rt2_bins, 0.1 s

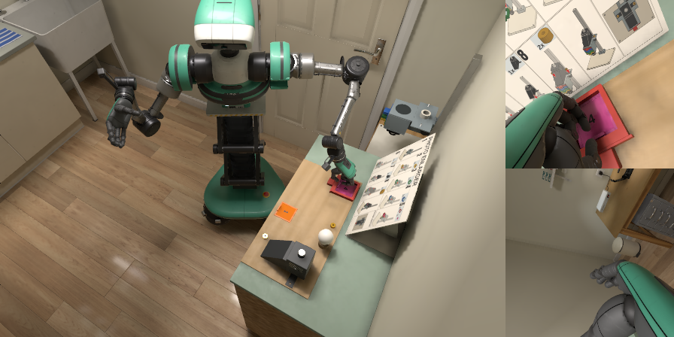R 474 -303 1317, 74 65 16, 64 -63 -43, 96, tips 15 -12 123, 21 106 124, 4 106 125, -13 107 122, -28 104 102. L 403 456 883, -5 -16 -99, -43 -89 16, 4, tips 17 -33 107, 18 -61 107, 6 -44 66, -10 -42 58, -22 -41 52. Base. Camera 1185 150 2064, -59 -5 -81, -2 100 -4

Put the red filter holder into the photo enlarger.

0 128 128 128 128 128 128 0 128 128 128 128 128 128 128 128 128 128 128 128 128 128 128 127 128 135 128 128 128 240 128 128 128 128 128 128 128 129 130 128 128 128 128 128 128 128 128 128
